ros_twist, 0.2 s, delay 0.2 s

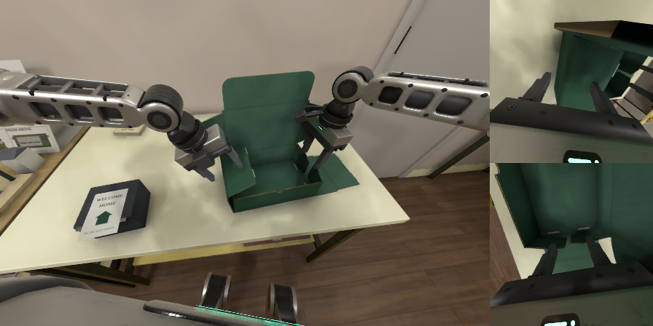R 474 -137 86, -3 10 -99, 90 43 1, 56. L 377 102 101, 15 -39 -91, 32 -85 42, 75. Base. Head 8 49. Camera 116 11 437, 65 9 -75, 14 -99 0

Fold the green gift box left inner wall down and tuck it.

right_twist: {linear: {x: 0.000, y: 0.000, z: 0.000}, angular: {x: 0.00, y: 0.00, z: 0.00}}
right_gripper: {position: 0.058}
left_twist: {linear: {x: 0.010, y: -0.028, z: -0.054}, angular: {x: 0.23, y: 0.06, z: 0.00}}
left_gripper: {position: 0.072}
cmd_vel: {linear: {x: 0.000, y: 0.000}, angular: {z: 0.00}}
head: {pan: 0.00, tilt: 0.00}
